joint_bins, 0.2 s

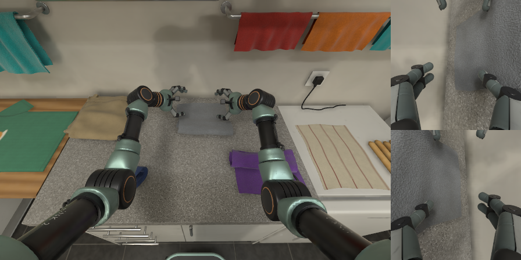R joints 34 -2 72 30 -66 -14, 731 -111 232, 61 49 -63, 72 0 70, 85, tips 0 -51 145, 12 50 147, -12 51 147. L joints 39 -5 61 36 -62 -19, 747 57 235, 57 -59 -58, -71 0 -70, 85, tips 0 52 146, 12 -50 146, -12 -51 147. Torso joints 781. Base. Head 0 50. Camera 131 0 778, 64 0 -77, 0 -100 0

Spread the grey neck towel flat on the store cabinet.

135 127 130 117 99 146 172 128 128 128 128 128 128 128 128 128 132 125 132 116 104 152 173 128 128 128 128 128 128 128 128 128 128 128 128 128 128 128
